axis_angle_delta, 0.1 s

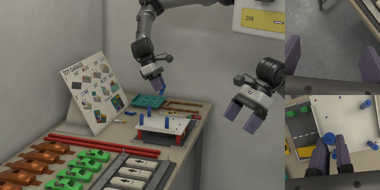R 287 -334 204, -20 41 -89, 90 43 -1, 14. L 466 198 262, 54 -19 -82, -34 -94 0, 94. Base. Camera 1451 893 724, -62 -72 -31, -76 65 2

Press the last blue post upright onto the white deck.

right position: -1.8 2.0 1.3; rotation: 0.57 0.33 0.75 16.8; gripper: 0.0
left position: 0.0 0.0 0.0
base: 0.0 0.0 0.0
